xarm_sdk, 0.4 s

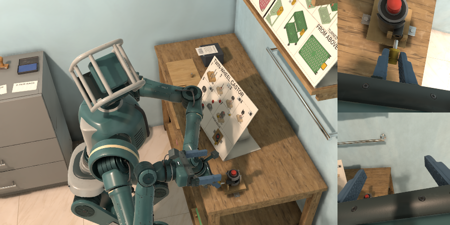R 381 -339 428, 95 25 -17, 27 -95 13, 110. L 430 -133 61, 53 10 -84, 19 -98 1, 19. Base. Camera 294 -1167 1436, -3 73 -68, 100 -1 -5
right.set_servo_cartesian([380.8, -338.6, 427.5, 143.3, -77.8, 52.1])
right.set_gripper_position(850)
left.set_servo_cartesian([429.6, -132.5, 60.9, 179.5, -32.9, 11.3])
left.set_gripper_position(149)
base.move(0.0, 0.0, 0.0)

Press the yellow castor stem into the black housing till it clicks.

left.set_servo_cartesian([443.0, -130.0, 59.8, 179.9, -33.4, 11.5])
left.set_gripper_position(0)
base.move(-0.1, -0.1, 0.0)
